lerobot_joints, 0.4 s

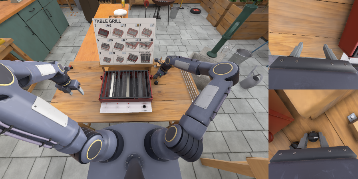R joints 29 56 37 79 -43 48 -44, 595 -206 838, 17 30 -94, 88 -48 0, 35. L joints -21 14 -51 111 -8 50 -23, 362 379 951, 0 0 -100, 0 -100 0, 68. Torso joints 505. Base. Camera 42 -1 1504, 53 -1 -85, -2 -100 0
{"right_j1.pos": 29.5, "right_j2.pos": 56.1, "right_j3.pos": 36.8, "right_j4.pos": 79.1, "right_j5.pos": -42.7, "right_j6.pos": 48.3, "right_j7.pos": -43.9, "right_grip.pos": 32, "left_j1.pos": -21.1, "left_j2.pos": 14.3, "left_j3.pos": -50.8, "left_j4.pos": 111.1, "left_j5.pos": -8.4, "left_j6.pos": 50.4, "left_j7.pos": -22.8, "left_grip.pos": 62, "t1.pos": 504.6, "forward.pos": 0.0, "left.pos": 0.0, "turn_left.pos": 0.0}

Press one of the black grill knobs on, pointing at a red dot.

{"right_j1.pos": 29.2, "right_j2.pos": 53.3, "right_j3.pos": 38.0, "right_j4.pos": 79.2, "right_j5.pos": -41.1, "right_j6.pos": 50.9, "right_j7.pos": -44.0, "right_grip.pos": 0, "left_j1.pos": -21.1, "left_j2.pos": 14.3, "left_j3.pos": -50.8, "left_j4.pos": 111.1, "left_j5.pos": -8.4, "left_j6.pos": 50.4, "left_j7.pos": -22.8, "left_grip.pos": 62, "t1.pos": 504.7, "forward.pos": 0.0, "left.pos": 0.1, "turn_left.pos": 0.0}
